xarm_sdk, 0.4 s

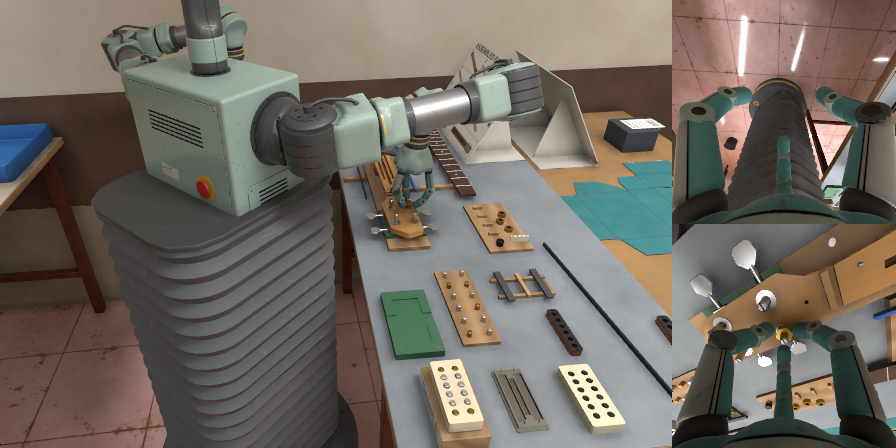R 439 -163 61, -4 4 -100, 97 -23 -5, 26, tips 0 -21 147, 18 10 147, -18 10 146. L 380 372 188, 0 -1 -100, 98 -18 0, 80, tips 0 48 147, 42 -24 146, -41 -24 146. Base. Camera -516 -736 709, 64 54 -55, 64 -77 -2
right.set_servo_cartesian([439.2, -163.4, 60.6, -177.3, -1.8, 76.9])
right.set_gripper_position(153)
right.move_thumb(0.0, -21.0, 146.8)
right.move_index(17.7, 10.5, 146.7)
right.move_middle(-18.0, 10.3, 146.4)
left.set_servo_cartesian([379.6, 372.4, 188.0, 179.7, 0.4, 79.7])
left.set_gripper_position(480)
left.move_thumb(0.0, 48.2, 146.9)
left.move_index(41.6, -24.3, 146.3)
left.move_middle(-41.3, -24.4, 146.2)
base.move(0.0, 0.0, 0.0)

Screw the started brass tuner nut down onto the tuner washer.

right.set_servo_cartesian([438.8, -163.0, 54.4, -179.1, -1.4, 92.4])
right.set_gripper_position(87)
right.move_thumb(0.0, -15.1, 146.4)
right.move_index(12.7, 7.1, 146.3)
right.move_middle(-14.6, 8.3, 146.4)
left.set_servo_cartesian([379.7, 372.5, 187.9, 179.7, 0.4, 79.7])
left.move_thumb(0.0, 48.1, 147.0)
left.move_index(41.8, -24.3, 146.3)
left.move_middle(-41.7, -24.5, 146.1)
base.move(0.1, 0.0, 0.0)
